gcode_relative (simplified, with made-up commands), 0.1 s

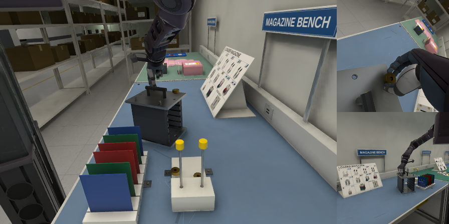R 378 3 184, 0 0 -100, 31 95 0, 20, tips 11 22 105, 19 55 105, 5 55 105, -9 36 47, -18 35 42. Base. Camera 78 -677 415, 43 80 -43, 87 -49 -6

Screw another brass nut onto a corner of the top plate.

G91 G1 X0.0 Y0.0 Z0.0 A0.0 B-0.1 C-11.8 S5.0
